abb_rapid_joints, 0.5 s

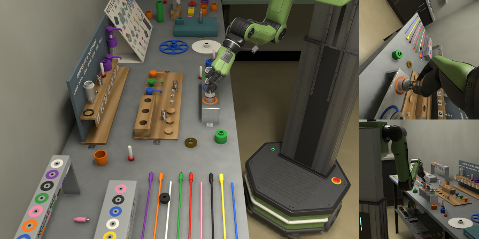R joints -4 8 121 -71 -32, 474 -226 148, 23 -44 -87, 90 44 2, 7, tips 15 32 124, 16 62 126, 6 45 62, -10 43 56. Torso joints 815. Base. Camera 1361 427 857, -58 -53 -62, -66 75 -3
MoveAbsJ [-4.2,7.7,121.5,-70.7,-32.3], vmax, fine, tool0;
g_MoveTo 6.6;
Set_thumb [15.3,31.8,124.2];
Set_index [16.0,62.2,125.6];
Set_middle [6.4,44.6,62.4];
Set_ring [-9.9,42.8,55.7];
Set_torso [814.9];
Set_base [0.0,0.0,0.0];

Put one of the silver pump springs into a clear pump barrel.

MoveAbsJ [-5.2,7.7,119.1,-67.4,-32.6], vmax, fine, tool0;
g_MoveTo 0.0;
Set_thumb [16.0,39.8,122.1];
Set_index [17.1,53.6,123.3];
Set_middle [6.4,44.6,62.3];
Set_ring [-9.8,42.0,56.2];
Set_base [-0.2,0.0,0.0];
